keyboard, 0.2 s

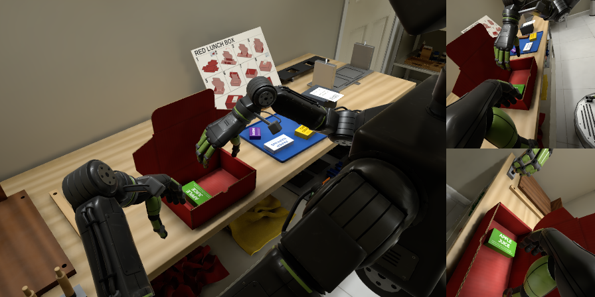R -23 558 738, -13 97 22, -88 -1 -48, 77, tips 15 1 124, 21 93 125, 4 92 125, -12 93 122, -28 94 107. L -124 521 492, 28 96 0, -28 8 -96, 75, tips 15 -1 124, 21 -92 125, 4 -91 125, -12 -92 122, -27 -93 108. Base. Camera 1482, -1 58 82, 100 3 0

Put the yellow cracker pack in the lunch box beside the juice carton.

R> d36 r1 w28 e7 x1 L> x1
